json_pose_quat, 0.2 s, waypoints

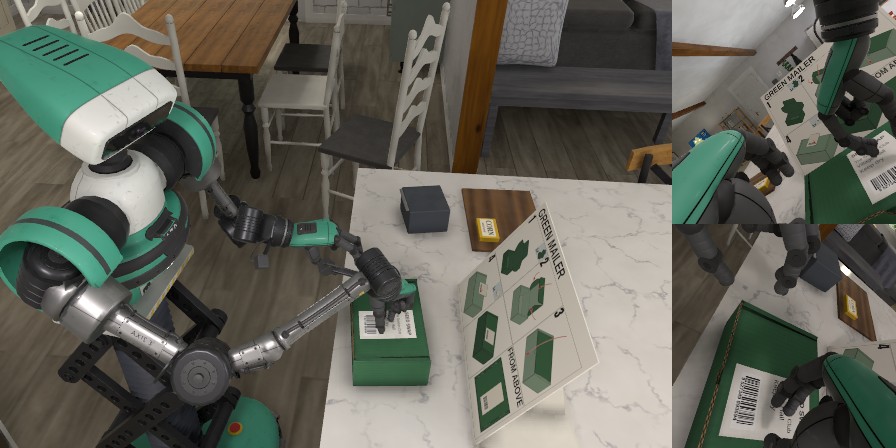R 544 1 112, 5 -12 -99, 13 99 -12, 24, tips 15 27 125, 24 66 125, 6 66 126, -10 41 66, -22 39 60. L 442 95 161, 52 17 -83, -80 -23 -55, 40, tips 15 -19 124, 24 -74 125, 6 -74 125, -10 -40 66, -22 -39 60. Base. Camera 629 -768 961, -18 77 -62, 97 23 0
{"right": {"position": [0.544, 0.001, 0.112], "rotation": [0.029, 0.061, 0.996, -0.060], "gripper": 0.024, "thumb": [0.015, 0.027, 0.125], "index": [0.024, 0.066, 0.125], "middle": [0.006, 0.066, 0.126], "ring": [-0.010, 0.041, 0.066], "little": [-0.022, 0.039, 0.060]}, "left": {"position": [0.442, 0.095, 0.161], "rotation": [0.235, -0.767, 0.573, -0.166], "gripper": 0.040, "thumb": [0.015, -0.019, 0.124], "index": [0.024, -0.074, 0.125], "middle": [0.006, -0.074, 0.125], "ring": [-0.010, -0.040, 0.066], "little": [-0.022, -0.039, 0.060]}, "base": [0.000, 0.000, 0.000]}

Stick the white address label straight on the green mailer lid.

{"right": {"position": [0.519, -0.005, 0.109], "rotation": [0.028, 0.061, 0.996, -0.061], "thumb": [0.015, 0.027, 0.124], "index": [0.024, 0.067, 0.125], "little": [-0.021, 0.039, 0.060]}, "left": {"index": [0.024, -0.075, 0.125], "ring": [-0.010, -0.040, 0.065], "little": [-0.021, -0.039, 0.060]}}
